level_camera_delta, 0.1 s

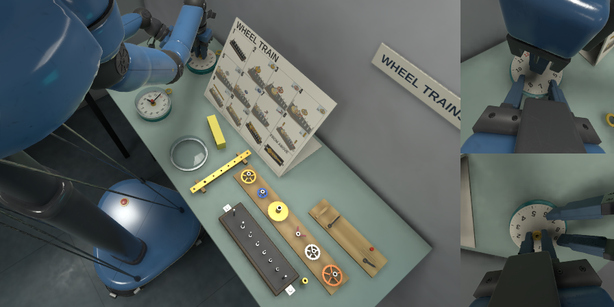R -128 905 947, 0 100 0, -91 0 42, 19. L -176 912 955, 73 66 -14, -19 0 -98, 50. Base. Camera 955, -1 88 47, 100 1 0

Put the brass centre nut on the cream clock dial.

R500502500500500500481 L500502499500500501499 B500500500
